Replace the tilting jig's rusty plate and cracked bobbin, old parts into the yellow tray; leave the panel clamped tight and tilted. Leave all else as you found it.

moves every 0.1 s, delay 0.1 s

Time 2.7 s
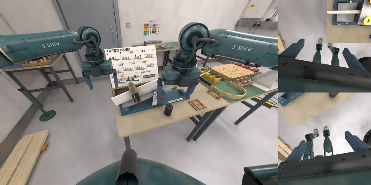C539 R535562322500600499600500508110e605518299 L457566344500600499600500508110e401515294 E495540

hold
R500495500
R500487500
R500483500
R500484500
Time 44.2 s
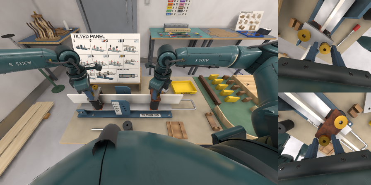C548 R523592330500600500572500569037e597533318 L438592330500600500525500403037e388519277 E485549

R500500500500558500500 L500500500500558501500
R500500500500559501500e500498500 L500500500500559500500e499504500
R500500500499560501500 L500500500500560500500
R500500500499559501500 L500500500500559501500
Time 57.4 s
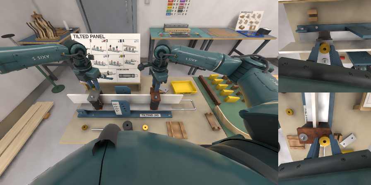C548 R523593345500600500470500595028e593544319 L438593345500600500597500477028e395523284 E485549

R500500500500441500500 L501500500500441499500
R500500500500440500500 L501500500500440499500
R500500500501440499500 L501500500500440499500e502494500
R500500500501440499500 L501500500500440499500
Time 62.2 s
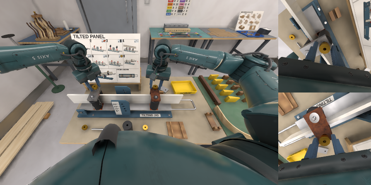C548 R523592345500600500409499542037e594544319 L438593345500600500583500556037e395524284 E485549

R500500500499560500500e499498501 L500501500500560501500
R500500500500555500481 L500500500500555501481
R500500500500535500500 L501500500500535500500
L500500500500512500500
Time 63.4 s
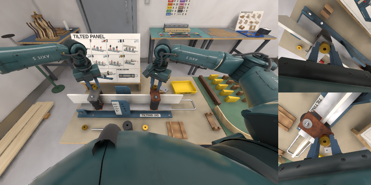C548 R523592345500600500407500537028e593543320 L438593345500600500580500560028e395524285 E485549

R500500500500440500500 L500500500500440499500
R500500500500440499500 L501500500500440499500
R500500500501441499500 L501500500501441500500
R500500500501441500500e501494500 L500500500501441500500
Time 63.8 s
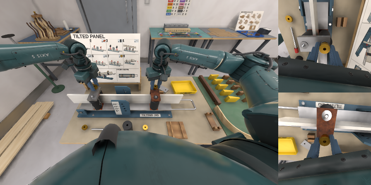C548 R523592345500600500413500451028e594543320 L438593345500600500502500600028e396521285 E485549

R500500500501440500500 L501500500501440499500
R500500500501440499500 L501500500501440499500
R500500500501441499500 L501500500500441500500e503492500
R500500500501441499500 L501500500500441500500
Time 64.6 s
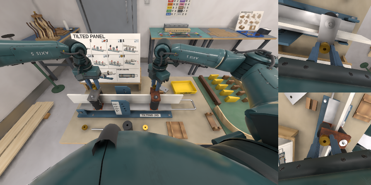C548 R523592345500600500567499426028e594541320 L438593345500600500402500480028e398516285 E485549

R500500500501441500500 L501500500500441499500
R500500500501441500500 L501500500501441499500
R500500500500441500500 L501500500501441499500
R500500499500440500500e500496500 L501500500500440499500e506489500
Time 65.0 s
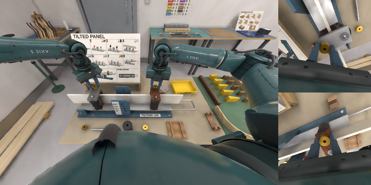C548 R523592345500600500600500506028e594541320 L438593345500600500454500411028e400513285 E485549

R500500500501440500500 L501500500500440499500
R500500500501445499510 L501500500500445500510
R500500500501465499509 L501500500500465500509
R500500500500487500500
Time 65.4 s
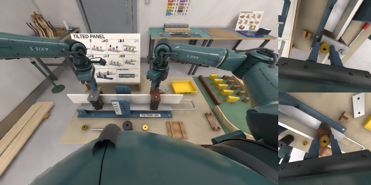C548 R523592345500600500563500577034e594539320 L438593345500600499534500406037e402509285 E485549

R500500500500498500500
L500500500500500500500
hold
hold
hold
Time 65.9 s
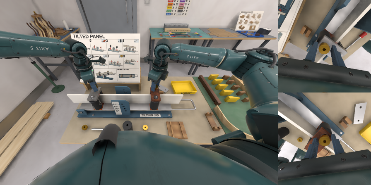C548 R523592345500600500559500580037e594539320 L438593345500600500539500408037e402509285 E485549

R500500500500525500500 L499500500500525500500
R500500500500550500500 L499500500500550500500
R500500500500558501500 L500501500500558500500
R500500500500560501500e500498500 L500500500500559500500
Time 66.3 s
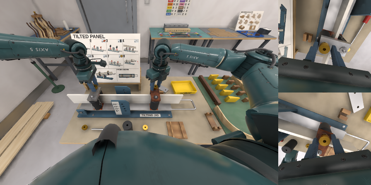C548 R523592345500600500594500534037e594540320 L438593345500600500481500402037e400512285 E485549

R500500500499560501500 L500500500500560500500
R500500500499559501500 L500500500501560500500
R500500500499559500500 L500500500501559501500
R500501500500559500500 L500500500500559501500e498505500
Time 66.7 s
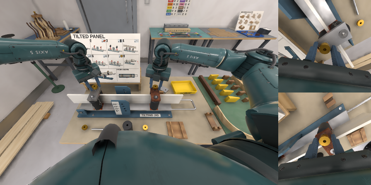C548 R523592345500600500585500448037e594540320 L438593345500600500411500454037e398516285 E485549

R500501500500559500500 L500500500499559501500
R500500500500559501500 L500500501500559500500
R500499500500559501500 L499500500500559500500
R500500500500559500500 L499500500500559500500e497505499
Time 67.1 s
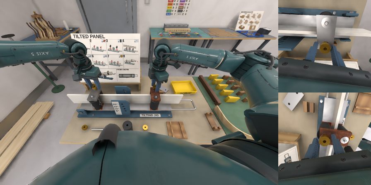C548 R523592345500600500513500401037e594541320 L438593345500600500408500540037e397519285 E485549

R500500500499560500500 L500500500500560500500
R500500500499560501500e500499500 L501500500500559500500
R500500500500559501500 L500501500500559501500
R500500500500559500500 L500500500500559501500
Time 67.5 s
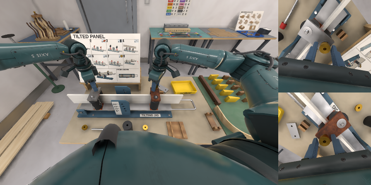C548 R523592345500600500430500429037e594542320 L438593345500600500475500597037e396521285 E485549

R500500500500559500500 L500500500500559500500e499503500
R500500500500560500500 L500500500500560500500
R500500500500560501500 L500500500500560500500
R500500500500559501500 L500500500500559501500
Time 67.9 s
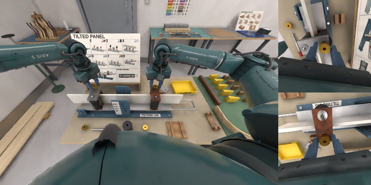C548 R523592345500600500400500510037e593543320 L438593345500600500560500580037e395523284 E485549

R500500500499559500500e501498500 L500500500500559501500
R500500500499559500500 L500500500500559501500
R500500500500559500500 L500500500500559500500
R500501499500555501481 L500500500500555500481e500500500
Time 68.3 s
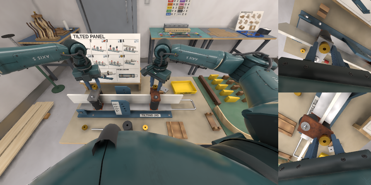C548 R523592345500600500446500584037e593543320 L438593345500600500600500503037e395525284 E485549

R500500500500534501500 L500500500500534501500
R500500500500513500500 L500500500500513501500
hold
R500500500500496500500 L500500500500496500500
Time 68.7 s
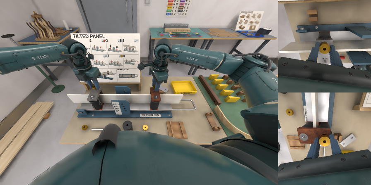C548 R523592345500600500474500597028e593544319 L438593345500600500596500473029e395525284 E485549

R500500500500475500500 L500500500500475500500
R500500500500452499500 L500500500500452500500
R500499500500442499500 L500500500500442499500
R500499500500440499500 L500500500500440499500
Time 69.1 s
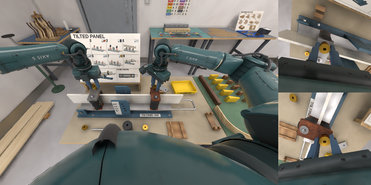C548 R523592345500600500425500566028e593543320 L438593345500600500595500531029e395524284 E485549

R500499500500440499500 L501500500500440499500e502495501
R500499500501441499500 L501500500500441499500
R500500500501441500500 L501500500500441499500
R500500500500440500500e501495500 L501500500501440499500
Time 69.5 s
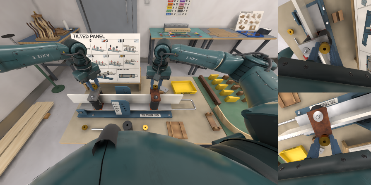C548 R523592345500600500402500483028e594543320 L438593345499600500535501593029e396522285 E485549

R500500500501440499500 L501500500501440499500
R500500500501440500500 L501500500501440499500e501493499
R500500500501441499500 L501500500501441499500
R500500500501441499500 L501500500501441499500
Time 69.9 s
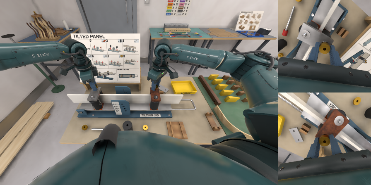C548 R523592345500600500453500412028e594542320 L438592345500600499448500586029e396520285 E485549

R500500500501441499500 L501500500501441500500
R500500500501441500500 L501500500500441500500e503492500
R500500500501440500500 L501500500500441500500
R500500500501441500500 L501500500501442500500
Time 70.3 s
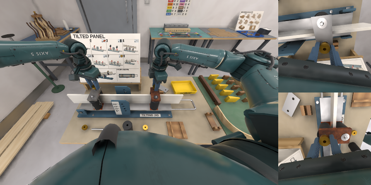C548 R523592345500600499539499408028e594541320 L438593345500600500401500514029e398517285 E485549

R500500500501440500500e501494500 L501500500501440499500
R500500500501440500500 L501500500500440499500
R500500500501441500500 L501500500500441499500
R500499499501441500500 L501500500500441499500e505490500
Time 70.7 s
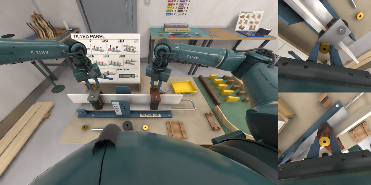C548 R523592345500600500596500474028e594540320 L438593345499600500428499431029e399515285 E485549

R500499499501441500500 L501500500500441499500
R500499499501440500500 L501500500501440499500
R500499499500441499500 L501500500501441499500
R500499499500444499510 L501500500501444499510
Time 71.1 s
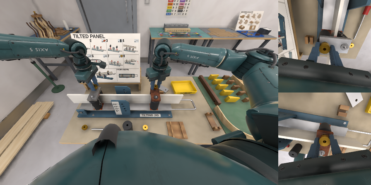C548 R523592345500600500581500558028e594540320 L438592345500600499508500400029e401510285 E485549

R500500500501465500509 L501500500501465499508
R500500500501487500500 L501500500500488500500
L500500500500498500500
R500500500500505499500 L499500500500504500500
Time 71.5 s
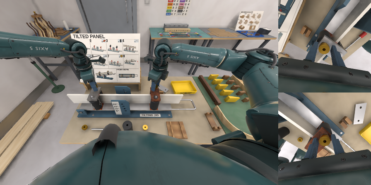C548 R523592345500600500559500581037e594540320 L438592345500600500539500408037e402509285 E485549

R500500500500526500500 L499500500500525500500
R500500500500547501500e500497500 L500500500500547500500
R500500500499557501500 L500500501500557500500
R500499500499559500500 L499500500500559501500
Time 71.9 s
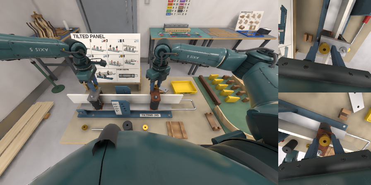C548 R523592345500600500594500534037e594539320 L438592345500600499481500402037e400512285 E485549

R500500500499560500500 L499500500501560501500e496505499
R500500500500560501500 L500500500500560500500
R500500500500560501500 L501500500500560500500
R500500500500559500500 L500500500500559500500
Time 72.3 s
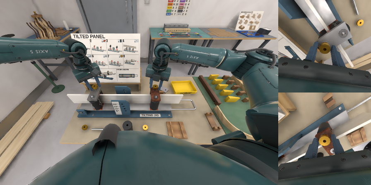C548 R523592345500600500585500448037e594540320 L438592345500600500411500453037e398515285 E485549

R500500500499560500500 L500500500500560501500
R500500500500560501500 L499500500500560501500
R500500500500560501500e501499500 L500500500500560500500e498504500
R500500500499559500500 L500500500500559500500
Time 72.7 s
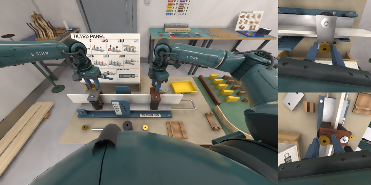C548 R523592344500600500512500401037e594541320 L438592345500600500409500541037e397518285 E485549

R500500500499559500500 L500500500500559500500
R500500500500560500500 L500501500500559500500
R500500500500559500500 L500501500500559501500
R500500500500559501500 L500500500500560501500e499504500
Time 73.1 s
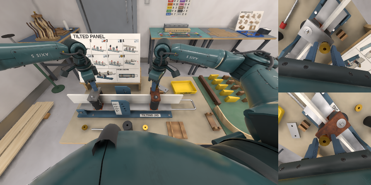C548 R523592345500600500430500428037e593542320 L438592345500600500474500597037e396521285 E485549

R500500500500560501500 L500500500500560500500
R500500500500560500500 L500500500500559500500
R500500500499559500500e501498500 L499500500500559501500
R500500500499559501500 L500500500500559501500
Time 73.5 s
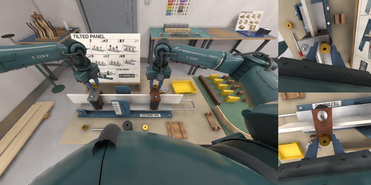C548 R523592345500600500401500510037e593542320 L438592345500600500560500580037e395523284 E485549

R500500500500559500500 L500500500500559500500e500502501
R500501500500560500500 L500500500499560500500
R500500500500559500500 L500500500500559501500
R500500500499555500481 L501500500500555501481
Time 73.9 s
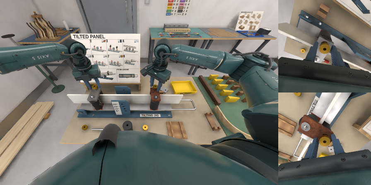C548 R523592345500600500446500584037e593543320 L438593345500600500600500503037e395525284 E485549

R500500500500534501500 L500500500500534500500
R500500500500512500500 L500500500500512500500
hold
hold
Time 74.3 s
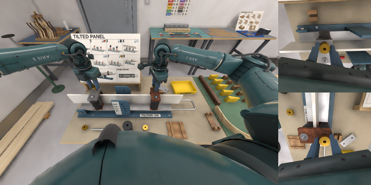C548 R523592345500600500474500597029e593544320 L438592345500600500596500473029e395526284 E485549

hold
R501500500500475500500 L500500500500475500500
R501500500500450500500 L500500500500450500500e502495501
R501500500500441500500 L500500500500442500500
R500500500501440499500 L500500500500441499500
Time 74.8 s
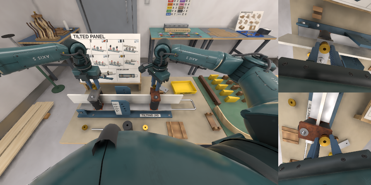C548 R523592345500600500432500574029e593543320 L438592345500600500598500520029e395524285 E485549

R500500500501441499500 L500500500500441499500e501495500
R500500500500440500500 L501500500500440499500
R500500500500440500500 L501500500501440499500
R500500500501440499500e499495501 L501500500501440499500
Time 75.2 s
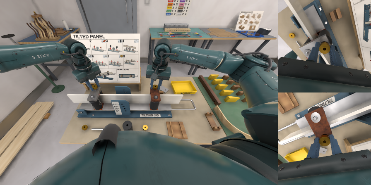C548 R523592345500600500400500494029e593543320 L438592345500600500546501589029e396522285 E485549

R500500500501440499500 L501500500501440499500
R500500500501440500500 L501500500501440499500e502493500
R500500500501441500500 L501500500501440499500
R499500500501440499500 L501500500501440499500
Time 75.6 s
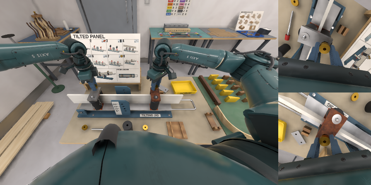C548 R523592345500600500443500418029e594541320 L438592345500600499459500591029e396520285 E485549

R499500500501440499500 L501500500501440500500
R499500500501440500500 L501500500501440500500
R499500500501441500500e501495500 L501500500501441500500e503491500
R499500499501440500500 L501500500500441500500
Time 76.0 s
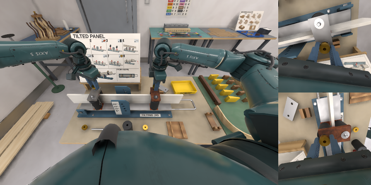C548 R523591345500600500528499404029e593540320 L438592345500600500403500525029e397517285 E485549

R499500499501440500500 L501500500500441499500
R499500499500440500500 L501500500501441499500
R499500499500441500500 L501500500500441500500e505491501
R500500499500440500500 L501500500500440499500
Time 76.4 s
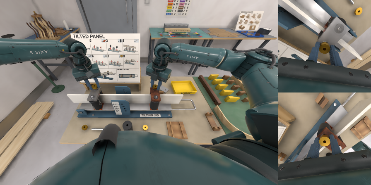C548 R523592345500600500593500462028e594540320 L438592345500600500420500440029e399514285 E485549

R500500499500440500500 L501500500501441499500
R500500499500440499500 L501500500500440499500
R500500499500441499500 L501500500500441499500
R500500499501444500510 L501500500501444499510e506489500
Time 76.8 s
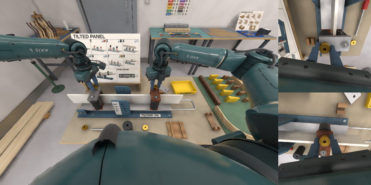C548 R523592345500600500587500548028e594540320 L438592345500600499497499400029e401511285 E485549

R500500499501465500508 L501500500501465499508
R501500500500488499500 L501500500500488500500
R500500500500498499500
R500500500500504500500 L499501500500504500500
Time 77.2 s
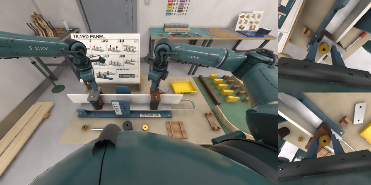C548 R523592345500600500559500581036e594540320 L438592345500600500539500408037e402509285 E485549

R500500500500525500500e501496500 L499500500500525500500
R500500500500548500500 L499500500500547500500
R500500500500558500500 L500500500500558500500
R500500500499559501500 L500500500500559501500
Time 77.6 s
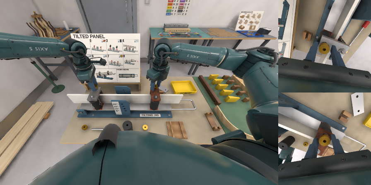C548 R523591345500600500590500544036e594539320 L438592345500600500492500400037e400512285 E485549

R500500500500559501500 L500500500500559501500
R500500500500559500500 L500500500500559500500
R500500500499560500500 L500500500500560500500
R500500500500560501500 L499500501500560500500e497504499
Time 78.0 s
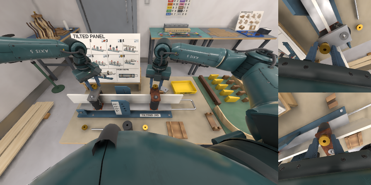C548 R523591345500600500591500458036e593540320 L438592345500600500417500444037e398516285 E485549

R500500500500559501500 L500500500500559500500
R500500500500560501500 L500500500500559500500
R500500500499560500500e501498500 L499500500500560501500
R500500500499560500500 L500500500500560500500
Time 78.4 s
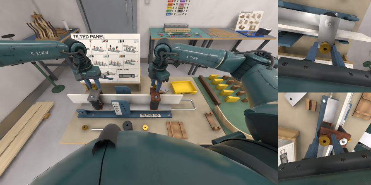C548 R523592344500600500523500403036e594541320 L438592345500600500404500529037e397519285 E485549

R500500500500559500500 L500500500500559500500
R500500500500559500500 L500500500500559500500
R500500500500560501500 L500500500500560500500e499503500
R500500500500559501500 L500500500500559501500
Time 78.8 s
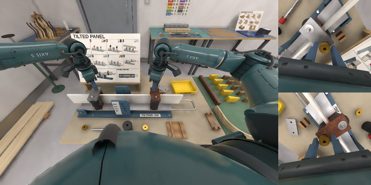C548 R523591345500600500438500421036e594541320 L438592345500600500464500593037e396521285 E485549

R500500500500559500500 L500500500500559501500
R500500500499559500500 L500501500500559500500
R500500500499559501500 L500501500500559500500
R500500500500560500500e500499500 L500500500500560500500e499501499
